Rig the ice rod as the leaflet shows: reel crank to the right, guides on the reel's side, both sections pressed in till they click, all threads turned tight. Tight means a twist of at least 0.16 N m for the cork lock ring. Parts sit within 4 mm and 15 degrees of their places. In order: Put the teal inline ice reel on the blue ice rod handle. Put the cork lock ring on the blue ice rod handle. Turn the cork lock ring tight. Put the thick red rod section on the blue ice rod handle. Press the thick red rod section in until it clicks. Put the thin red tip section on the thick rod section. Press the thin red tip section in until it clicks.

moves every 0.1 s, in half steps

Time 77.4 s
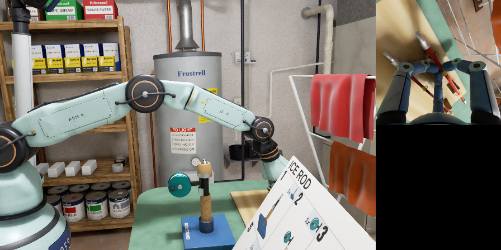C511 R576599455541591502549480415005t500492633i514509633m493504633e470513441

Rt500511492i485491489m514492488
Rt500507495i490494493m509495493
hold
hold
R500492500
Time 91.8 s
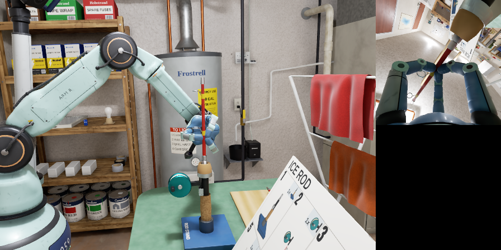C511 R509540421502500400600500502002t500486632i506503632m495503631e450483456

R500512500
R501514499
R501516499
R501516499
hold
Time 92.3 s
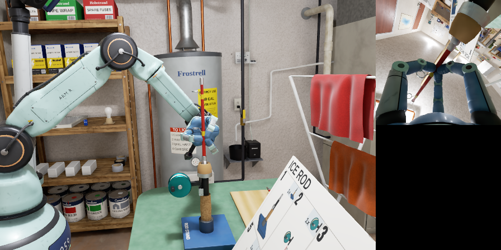C511 R509541421502500400600500502002t500486632i504503632m494503632e450484456

R501514499
R501514499
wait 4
R501510499
R501508499
R501504499
R501500499
R501498499
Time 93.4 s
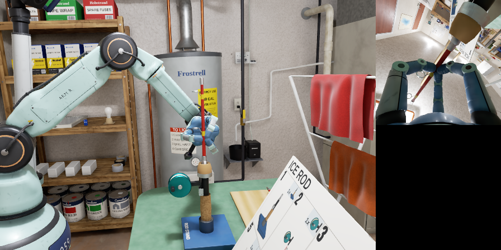C511 R509541421502500400600500502002t500486632i504503632m494503632e450484456

R501498499
R501498499
R501498499
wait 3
R501498499
hold
hold
Rt500515489i483490481m519489481
Rt500508494i493495491m509495491
R500500500t500499499i506503499m495503499
R500502506t500496501i510505501m490506501
R500502535
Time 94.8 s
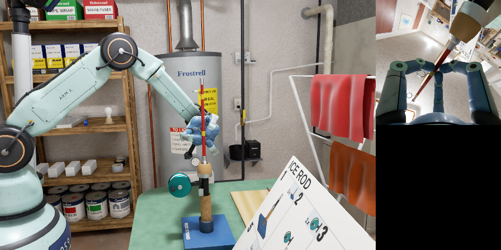C511 R509541423502500400600500502013t500483632i511507632m489507631e450484456

R502502564503500500500t500497501i507503502
R511510571511498498500t500499500
R523522560521494494500i501501500
R539536543537488490500
R555548530552484485500
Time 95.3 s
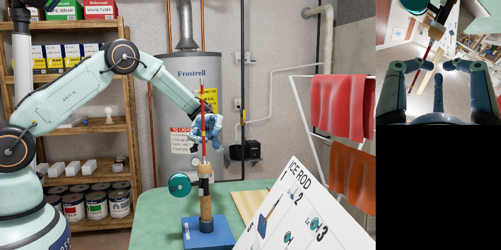C511 R516547439509522403599493508020t500481633i515509633m485509633e449487463

R561554522559482484500
R564556520561480484500
R563556518561480484500
R563558518561480484500
R563560518563480483500
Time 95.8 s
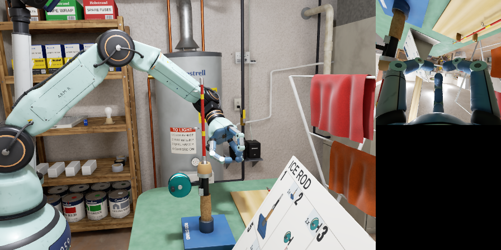C511 R534565445531566431595471514020t500482633i515509633m484509633e448482456

R563558515563480483500
R563558515561480484500
R563560515563480483500
R562560517563480483500
R557556515560482485500
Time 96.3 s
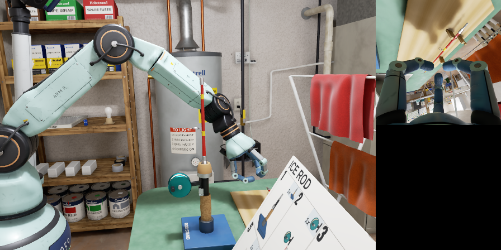C511 R552581452550585482587450508020t500482633i515509633m484509633e451480445

R542540507543486488500
R527526502527490491500
R514512501516494494500
R507506499507498496500
hold
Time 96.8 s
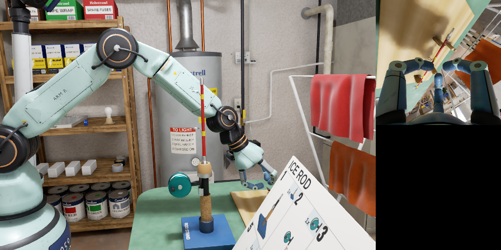C511 R558586453556583501583444503020t500482633i515509633m484509633e455484440

hold
hold
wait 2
R507514502
R515526502
R521534502
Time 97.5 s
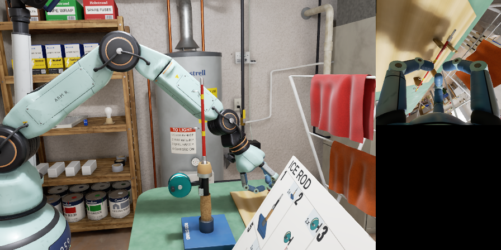C511 R560589454556583501583444503020t500482633i515509633m484509633e457486440

R524536502503500500500
R523534501
R517528501
R511520500
R510514502
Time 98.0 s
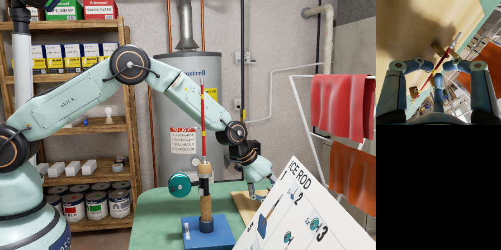C511 R565597454555583502583444502020t500482633i515509633m484509633e462494440

R506508500
hold
R500500500
Rt500505500i496497500m504497500
hold
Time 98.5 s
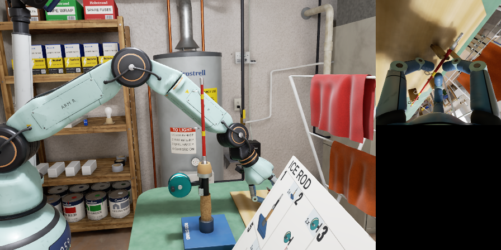C511 R566598454556583502583444502016t500484633i514508633m486508633e463495440

Rt500505500i496497500m504497500
Rt500504500i495497500m505497500
Rt500504500i495497500
Rt500499500i500500499m505497500
Rt500502498i497498497m503498497
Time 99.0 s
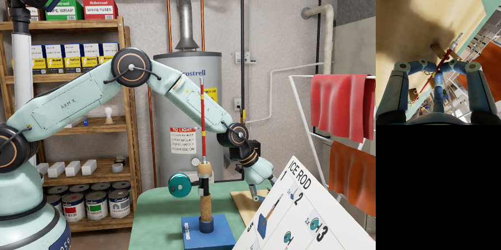C511 R566598454556583502583444502007t500487633i510506633m491505634e463495440

Rt500507495i492495493m508495493
Rt500511493i487492490m512493489
Rt500510493i488492490m511492490
Rt500510493i489492492m511492491
hold
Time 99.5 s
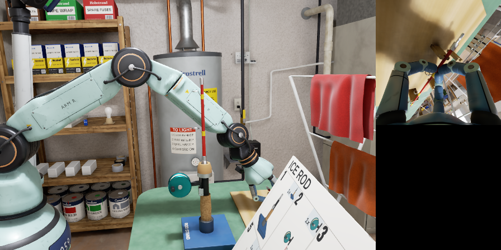C511 R566598454556583502583444502001t500489632i506505631m494505631e463495440

hold
R500492500
R500480500
R500460500
R499440499497500500500
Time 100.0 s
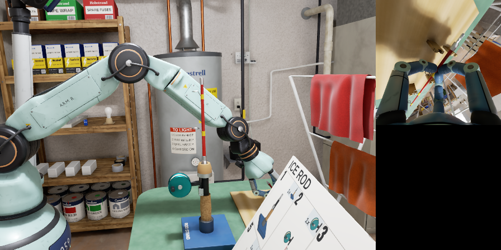C511 R566592454556583502583444502001t500489632i506505631m494505631e461493440

R492424494491502502500
R483416491484504504500
R468406483473506506500
R454400477464508509500
R449394474457510510500
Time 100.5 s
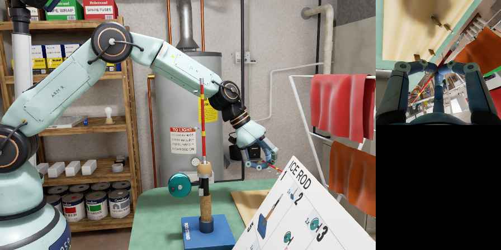C511 R557567449551584481586450510001t500489632i506505631m494504631e451479442

R447394472454512510500
R449396471456512508500
R449396471454512510500t500511493i491492492m510492492
R447394472454512510500
R449396474454512510500
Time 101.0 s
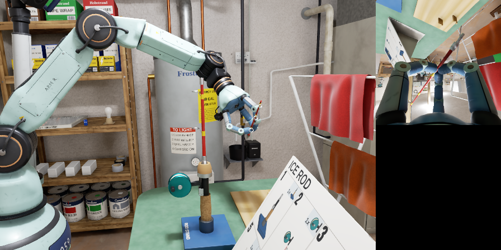C511 R542538440541572444591463520001t500489632i506504631m494504631e440470446

R447398472454512510500
R447400472454512510500
R446396471454512510500
R449396471454512510500
R449398471454512510500
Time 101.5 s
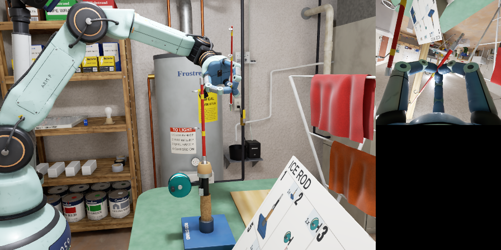C511 R527509431529545416595480522001t500489632i506504631m494504631e433466448

R449402471454512510500
R447400470454512510500
R447400470454512510500t500511492i491491492m509491492
R450408473457512510500
R456422476461510508500
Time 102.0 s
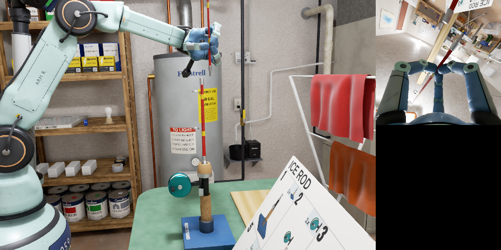C511 R513482423518511402598496517001t500489632i506504631m494504631e427461446

R468460480472506505500
R482498489483504502500
R493518495491504502500
R499524499
R500520500
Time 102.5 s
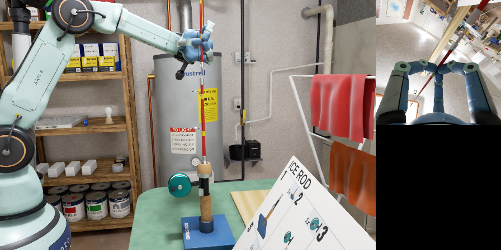C511 R509482421515500401599500515001t500489632i506504631m494504631e425460445

R500512500
hold
hold
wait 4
R499502501
hold
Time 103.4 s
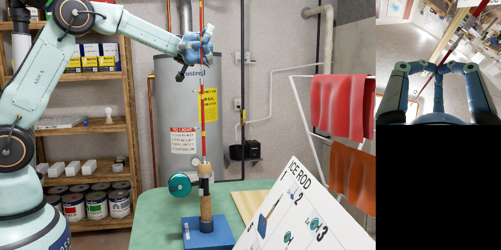C511 R509483421515500401599500515001t500489632i506504631m494504631e426460445

R499502501499500501500
R499504501
R499506501
R500508500
R500510500t500512491i492491492m508491492
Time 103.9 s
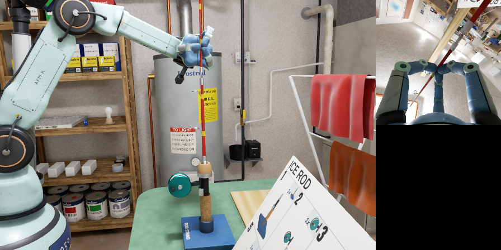C511 R509484421515500401599501515001t500489632i506504631m494504631e426461446

R499510499
R499508499
R500504500
hold
R500502500
